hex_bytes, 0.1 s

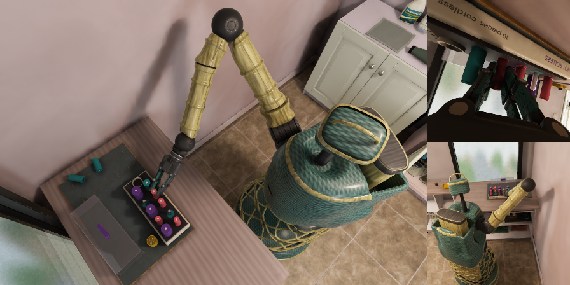R -203 1111 364, -50 44 -75, 84 1 -55, 22. Base. Camera 1212, 3 88 47, 100 -3 0

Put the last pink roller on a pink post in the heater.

800800800800800800B6B800800800
